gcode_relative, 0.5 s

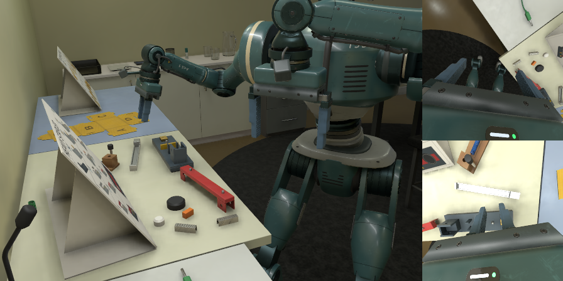R 159 -596 129, 23 -14 -96, -50 -86 1, 28. L 470 27 275, 0 0 -100, 0 -100 0, 110. Base. Camera 1076 253 524, -78 -50 -37, -52 85 -4

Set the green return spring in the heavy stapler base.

M100 (base) -31.6 -83.0 5.8
